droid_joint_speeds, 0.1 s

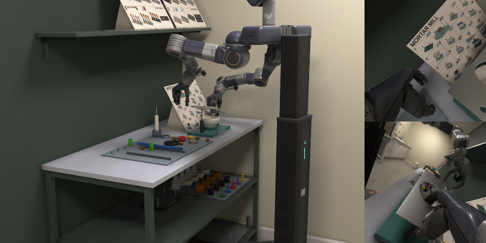R joints 37 60 -62 30 103 -102 -112, 509 -250 106, -12 32 -94, -18 92 34, 60, tips 15 8 124, 24 83 125, 7 82 125, -10 40 65, -21 39 59. L joints 13 98 -116 84 61 -50 79, 566 3 190, 0 0 -100, -98 18 0, 58, tips 15 -10 125, 24 -83 125, 6 -84 125, -10 -40 66, -21 -39 59. Torso joints 708. Base. Camera -1113 2171 644, 60 -77 -20, -79 -61 -1

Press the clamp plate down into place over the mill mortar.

[0.01, 0.00, 0.00, 0.01, 0.00, 0.00, 0.00, 0.56, 0.000, 0.000, 0.000, -0.005, -0.013, 0.001, 0.000, -0.011, 0.003, 0.000, 0.000, -0.017, 0.006, 0.000, -0.017, 0.00, 0.00, 0.00, 0.01, -0.01, 0.00, 0.01, 0.39, 0.000, 0.000, 0.000, 0.000, 0.000, 0.000, 0.000, 0.000, 0.000, 0.000, 0.000, 0.000, 0.000, 0.000, 0.000, 0.001, 0.000, 0.000, 0.00]
